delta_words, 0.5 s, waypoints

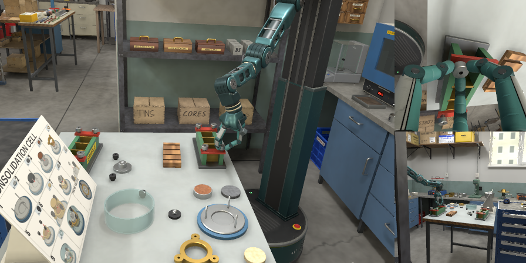R 138 606 1188, -24 97 5, -96 -25 16, 20, tips 0 -19 151, 17 10 152, -15 8 151. Base. Camera 1538, 3 42 91, 100 -7 0

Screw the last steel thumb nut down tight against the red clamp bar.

R left 1 up 1 near 1 tipnear 1 cw 69 tipleft 1 close 17t500519490i473485482m521488487
